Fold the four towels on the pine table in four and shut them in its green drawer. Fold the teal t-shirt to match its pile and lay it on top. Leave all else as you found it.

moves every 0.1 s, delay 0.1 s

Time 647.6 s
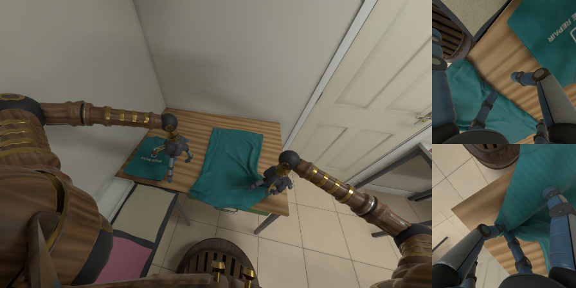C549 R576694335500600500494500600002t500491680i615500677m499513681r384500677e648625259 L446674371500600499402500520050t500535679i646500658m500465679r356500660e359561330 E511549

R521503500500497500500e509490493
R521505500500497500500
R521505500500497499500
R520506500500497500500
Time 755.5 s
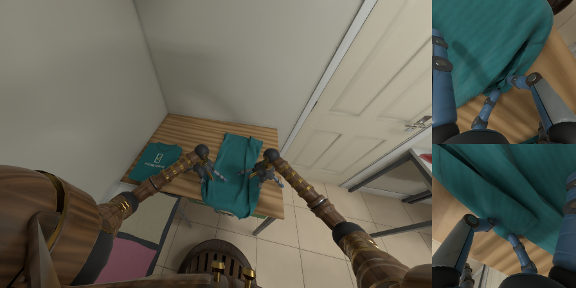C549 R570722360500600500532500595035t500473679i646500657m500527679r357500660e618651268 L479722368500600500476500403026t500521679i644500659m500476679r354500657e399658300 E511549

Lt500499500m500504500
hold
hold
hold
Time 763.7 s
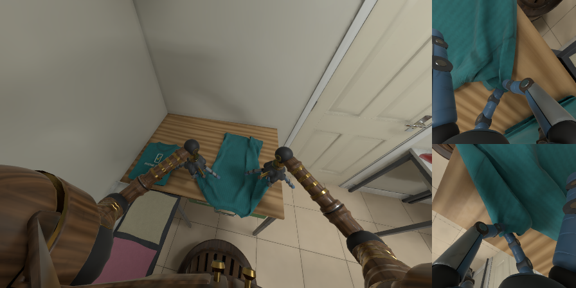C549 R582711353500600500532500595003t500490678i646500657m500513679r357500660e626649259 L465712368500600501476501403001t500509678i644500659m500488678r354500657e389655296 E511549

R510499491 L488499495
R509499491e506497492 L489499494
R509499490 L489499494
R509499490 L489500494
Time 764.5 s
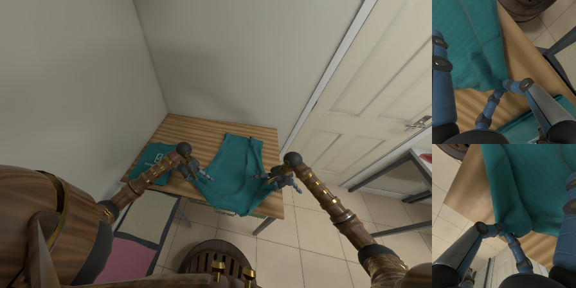C549 R590712346500600500532500595003t500490678i646500657m500513679r357500660e630649249 L456712363500600501477501403001t500509678i644500659m500488678r354500657e383654289 E511549

R509500491 L490500494
R507500492 L492500495
R505500494 L494500497
R502500497 L496500498
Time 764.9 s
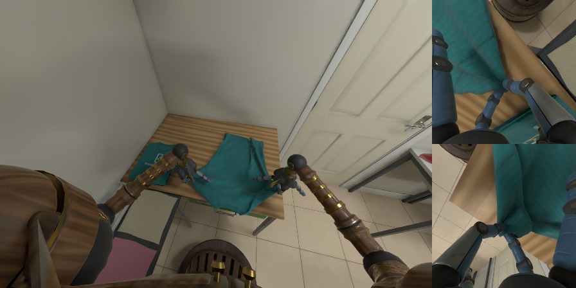C549 R593712343500600500532500595003t500490678i646500657m500513679r357500660e631649246 L452713362500600501476501403001t500509678i644500659m500488678r354500657e381654286 E511549

hold
hold
hold
L500499499
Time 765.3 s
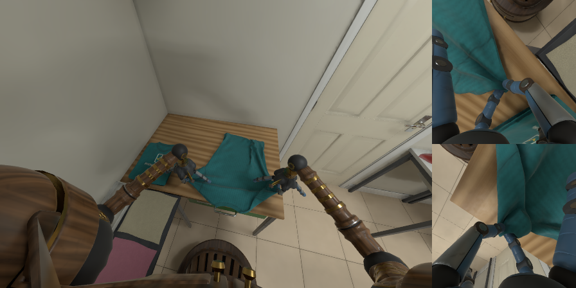C549 R593712342500600500532500595003t500490678i646500657m500513679r357500660e631649246 L452713361500600500476500403001t500509678i644500659m500488678r354500657e380654286 E511549

hold
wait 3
R500500499500501500500 L503496498
R500502499 L506493497500501500500
R500504499500501500500 L510489497
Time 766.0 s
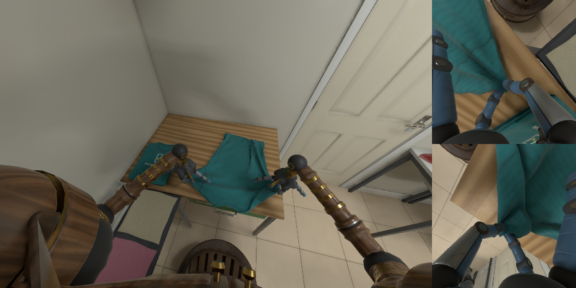C549 R593713342500600500532500595003t500490678i646500657m500513679r357500660e631649246 L453712361500600500476500403001t500509678i644500659m500488678r354500657e381654286 E511549

R500504499500502500500 L512486496500501500500e503497512
R500504499500502500500 L513485495500502500500e498491517
R500505499501502500500 L513486495e494486522
R499505499501502500500 L514487495500501500500e493483525
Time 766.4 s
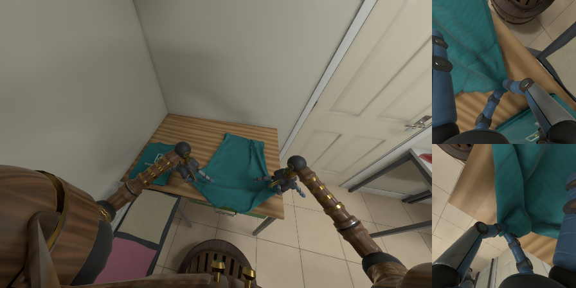C549 R593715342500600500535500594003t500490678i646500657m500513679r357500660e630650245 L458706360500600500474500403001t500509678i644500659m500488678r354500657e380651293 E511549

R499504499500502500500 L515488495500502500500e494482526
R500503499500502499500 L516489495e495482526
R500503499500502499500 L517490495500502499500e498483525
R500503499500502500500 L517491495500503499500e504490520
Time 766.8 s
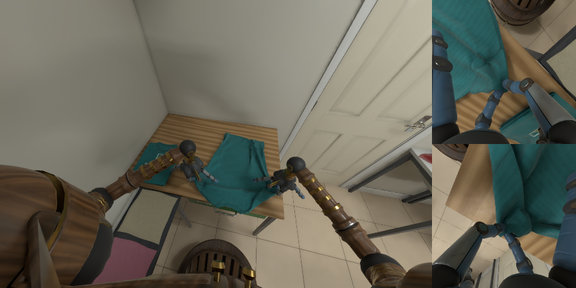C549 R593717342501600500538500593003t500490678i646500657m500513679r357500660e629651245 L465701358499600501472500404001t500509678i644500659m500488678r354500657e378643304 E511549

R500502499500502500500 L518492495499503499500e509496515
R500502499500502500500 L518492495500503500500e508492519
R500502499500502500500 L518492495500503500500e505486523
R500502499501502500500 L518493495500503499500e507490520
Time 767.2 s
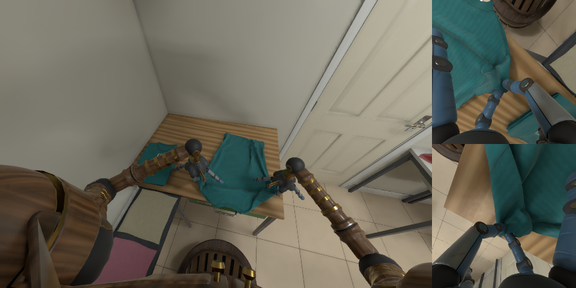C549 R593718342501600499541500591003t500490678i646500657m500513679r357500660e628652244 L473698356499600501468500405001t500509678i644500659m500488678r354500657e381639312 E511549

R499501499501502500500 L518495495500503499500e511497514
R499501499500502500500 L518497494500503500500
L518499495500503500500
L519501495500503499500
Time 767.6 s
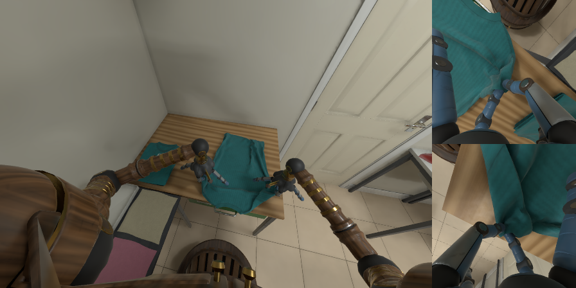C549 R593719342501600500543500590003t500490678i646500657m500513679r357500660e627652244 L481696354500600500464500407001t500509678i644500659m500488678r354500657e386639317 E511549

R500500499 L519503495500503499500
L518504495500503500500
L518504495500504500500
L519505495500504499500
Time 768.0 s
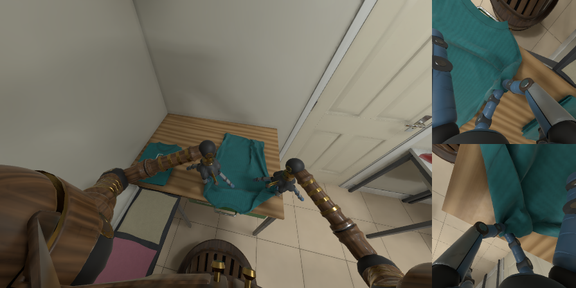C549 R593719342501600500543500590003t500490678i646500657m500513679r357500660e627652244 L490698352500600500459500409001t500509678i644500659m500488678r354500657e392640320 E511549

L519506495501503499500
L517507496501503500500e514500509
L516508496500503500500
L515510496500503499500
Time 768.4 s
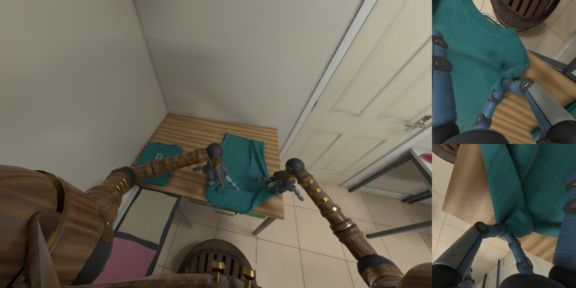C549 R593719342501600500543500590003t500490678i646500657m500513679r357500660e627652244 L498701351500600500454500411001t500509678i644500659m499488678r354500657e399641324 E511549

L515511496500503499500
L515511495501503500500
L515512496501503500500
L515512496500503499500
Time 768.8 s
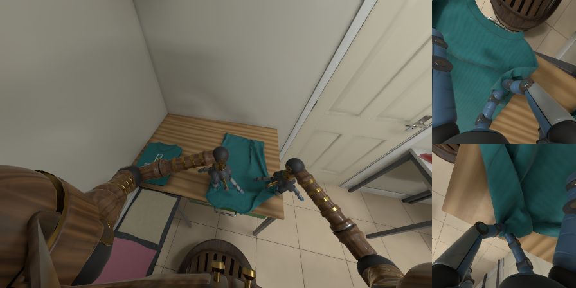C549 R593719342501600500543500590003t500490678i646500657m500513679r357500660e627652244 L505706349500600500450500413001t500509678i644500659m499488678r354500657e405643325 E511549

L514512496500503499500
R499499499 L514512496
L513513496500502500500
L512514496500502500500
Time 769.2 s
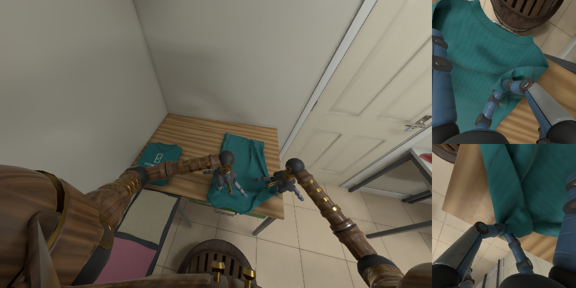C549 R593719342501600500543500590003t500490678i646500657m500513679r357500660e627652244 L512712348500600500447500415001t500509678i644500659m499488678r354500657e410645325 E511549

L511514497501502499500e511501503
L509511497501502499500
L506508498
hold
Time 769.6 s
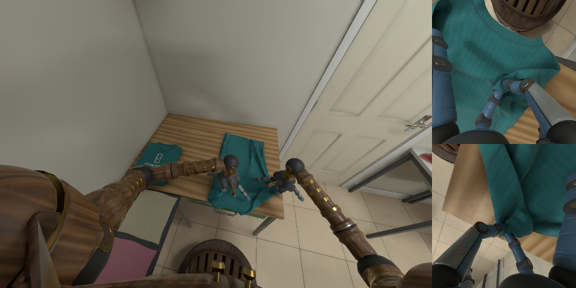C549 R593719342501600500543500590003t500490678i646500657m500513679r357500660e627652244 L516717346500600500445500417001t500509678i644500659m499488678r354500657e414645326 E511549

L500500499
hold
hold
hold
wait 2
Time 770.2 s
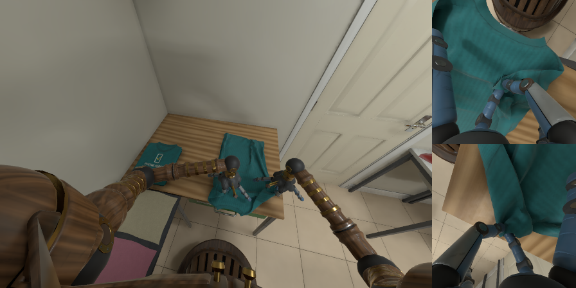C549 R593719342501600500543500590003t500490678i646500657m500513679r357500660e627652244 L517718346500600500445500417001t500509678i644500659m499488678r354500657e414646326 E511549

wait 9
L498498500t500509501m501495501
L498496500t500517501m501488501
L499496499t500522500m501479500
L500496499t500517500m500483500
L500496499t500507500m500491500
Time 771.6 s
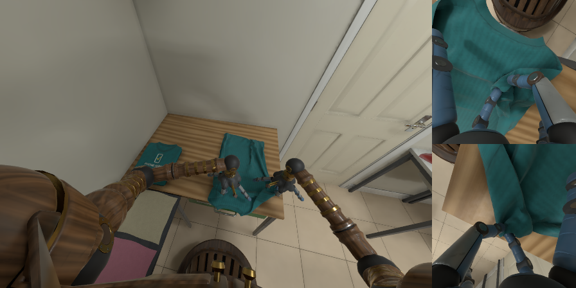C549 R593719342501600500543500590003t500490678i646500657m500513679r357500660e627652244 L517717346500600500445500417038t500529678i644500659m500472678r354500657e414645326 E511549

L499496499t500501501m500498501
L499496499t500498500i501500499m500503499r500500501
L499496499t500494498i499500501m500509497r503500503
Lt500499500i502500498m500501500r500500501
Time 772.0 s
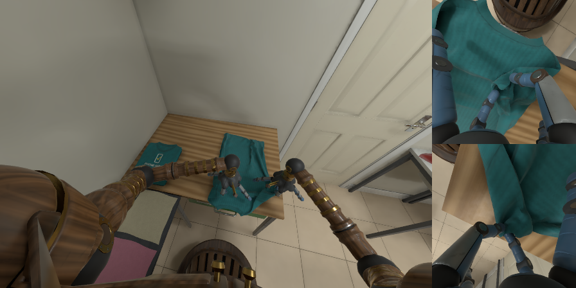C549 R593719342501600500543500590003t500490678i646500657m500513679r357500660e627652244 L517715346500600500445501417037t500529678i644500660m500473677r354500658e414645326 E511549

Lt500497499i500500499m500504499r503500503
Lt500502501i503500497m500495502r498500499
Lt500502501i504500496
L499499500i505500496
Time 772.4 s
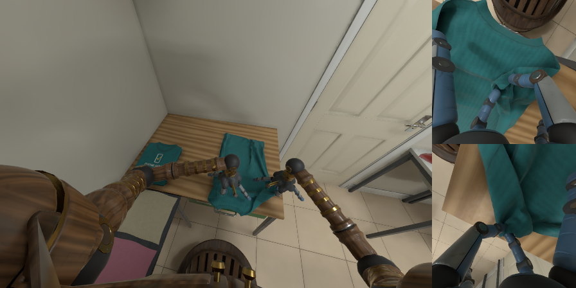C549 R593719342501600500543500590003t500490678i646500657m500513679r357500660e627652244 L517715346500600500445500417037t500529678i642500661m500472678r355500659e414645326 E511549

R499498499500499500500 L497495501i505500496
R499496499 L496490502
R498494499500498500500 L494485503i501500499
R498494500500497500500 L492482504i501500499
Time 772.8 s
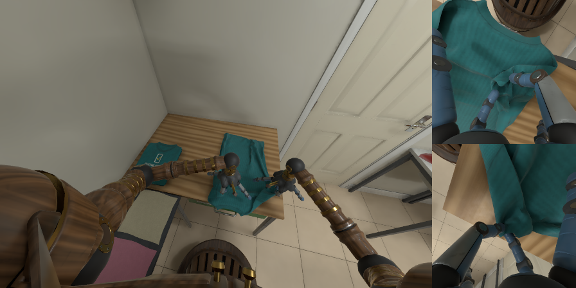C549 R593718342500600500542500591003t500490678i646500657m500513679r357500660e627652244 L515711347500600500445501417040t500530679i645500659m500470679r355500659e413644327 E511549

R498493500500497500500 L491480505
R498492500500497500500 L491481505
R496491500500497500500 L490483506e494490508
R495491500500497500500e505495507 L488485508500501501500e493490507
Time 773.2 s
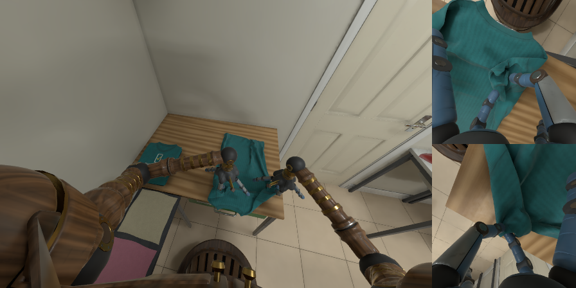C549 R592715343500600500537500593003t500490678i646500657m500513679r357500660e628651245 L512703350501600501445501417040t500530679i645500659m500470679r355500659e409641329 E511549

R493490500500497500500 L486487511e492491505
R491489500500497500500 L486490512499501500500
R490488501500497500500 L485491512
R490488501500497500500 L483492513500501500500
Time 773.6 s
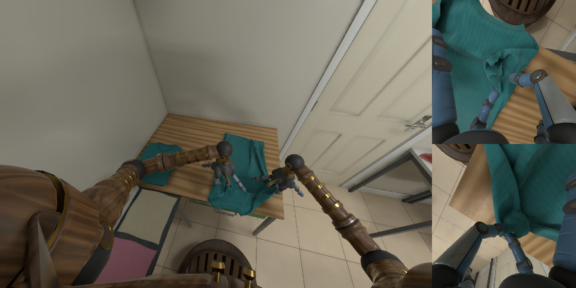C549 R589711343500600500533500594003t500490678i646500657m500513679r357500660e630649247 L506699355500600500443500418040t500530679i645500659m500470679r355500659e405638330 E511549

R489488501500497500500 L483492512
R489488501500497500500 L484492512500501500500
R489488501500497500500 L484492513500501500500
R489489501500497500500 L484493514500501500500
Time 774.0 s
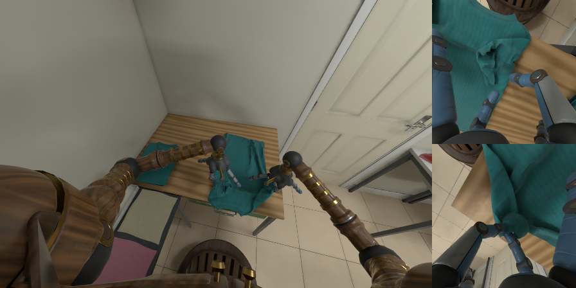C549 R585706344500600500528500596003t500490678i646500657m500513679r357500660e630648251 L499695361500600500442500419040t500530679i645500659m500470679r355500659e400635330 E511549

R488491501500497500500 L484495514500501500500
R486492501500496500500e500496513 L485497514500502500500e491490504
R485492501500496500500e506490517 L485498515
R484493502500497500500e510485519 L484498516501502501500
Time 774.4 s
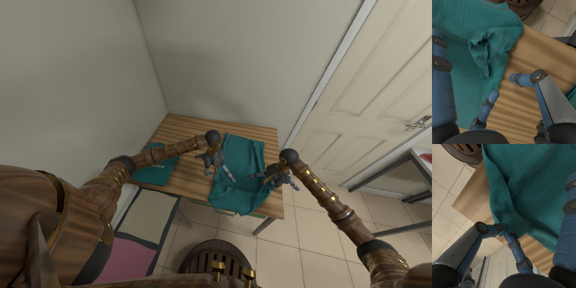C549 R579702345501600500523500597003t500490678i646500657m500513679r357500660e631646256 L492694368500600500440500420040t500530679i645500659m500470679r355500659e395631331 E511549

R485493502500497500500e505488517 L485498515
R485493501500496501500e499495514 L486498515500502500500
R485493501500496501500e497497514 L485498515
R484494502500497500500e502491518 L485498516500501500500
